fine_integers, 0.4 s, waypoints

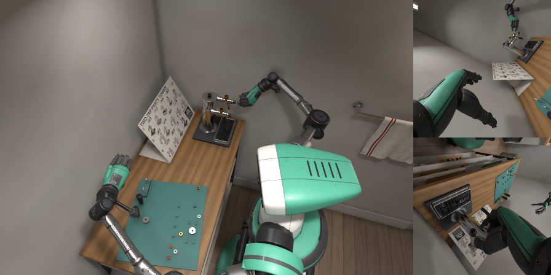R 327 -681 1024, 84 -22 -50, -1 91 -42, 15, tips 16 26 124, 15 68 125, 7 44 74, -10 40 66, -21 39 59. L 643 30 1162, 42 -50 -76, 14 86 -49, 96, tips 15 12 123, 21 -106 124, 4 -106 125, -13 -107 122, -28 -104 102. Base. Camera 169 501 2084, 18 -62 -76, -95 -30 2
32728,-68135,102383,-2651,21107,-4509,1514,1563,2567,12405,1496,6764,12542,659,4398,7375,-958,4011,6591,-2139,3929,5933,64253,2997,116187,293,25857,-7310,9600,1505,1200,12308,2110,-10567,12423,399,-10621,12530,-1254,-10690,12154,-2815,-10438,10222,0,0,0

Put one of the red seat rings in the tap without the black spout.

32718,-68138,102391,-2649,21101,-4512,5136,1451,-402,12523,1486,9831,12567,658,4318,7431,-962,4044,6532,-2124,3931,5946,64230,3021,116206,292,25855,-7310,9600,1503,1199,12308,2111,-10566,12423,399,-10620,12530,-1255,-10691,12154,-2815,-10437,10222,-4,-1,3
